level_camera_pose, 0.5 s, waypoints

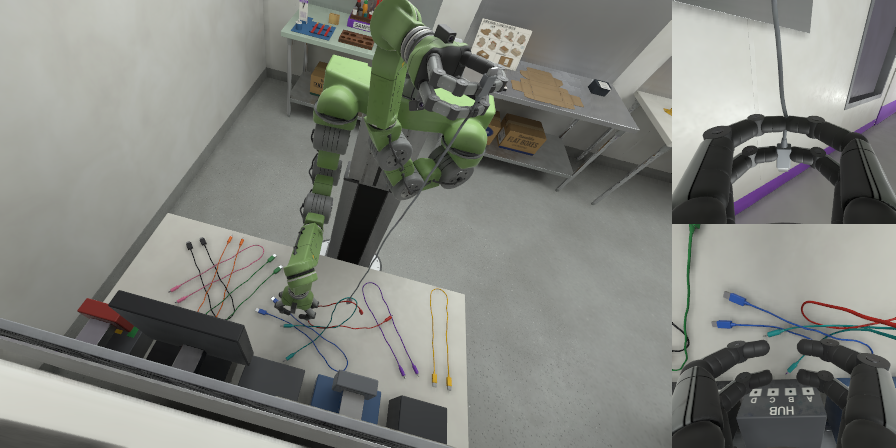R 6 995 348, -1 100 -5, 97 0 -23, 26, tips 18 -21 131, 18 21 131, -18 21 131, -18 -21 131. L 233 221 380, 36 -3 -93, 93 0 36, 0, tips 19 7 130, 18 -5 130, -18 -13 130, -18 14 130. Base. Camera 1124, 11 81 58, 99 -14 0
R502749337499600495597500477026t500500500i500500500m500500500r500500500 L558555345536497407593500536000t500500500i500500500m500500500r500500500 B500500500

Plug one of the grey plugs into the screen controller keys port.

L558555345537496407593500537000t500479481i500532469m500532471r500467472
